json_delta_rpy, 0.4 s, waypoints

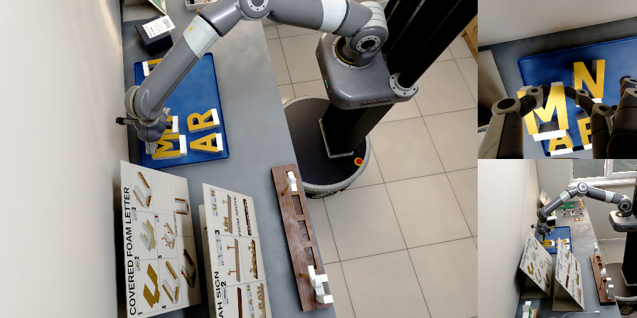R 780 159 88, 13 -8 -99, -22 -97 5, 23, tips 0 -25 176, 30 113 166, 0 22 178, -30 114 166. Base. Camera 562 663 1125, -6 -35 -94, -99 15 0

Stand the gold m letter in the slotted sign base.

{"arm": {"position": {"x": -5.9, "y": -0.3, "z": 37.6}, "rotation": {"roll": -0.1, "pitch": 0.3, "yaw": 0.0}, "grip": 0.06, "thumb": {"thumb_x": 0.0, "thumb_y": 4.0, "thumb_z": -1.0}, "index": {"index_x": 0.0, "index_y": -0.1, "index_z": 0.1}, "middle": {"middle_x": 0.0, "middle_y": -5.4, "middle_z": -1.4}, "ring": {"ring_x": 0.0, "ring_y": -0.4, "ring_z": 0.3}}, "base": {"forward": 0.1, "left": 0.0, "turn_left": 0.0}}
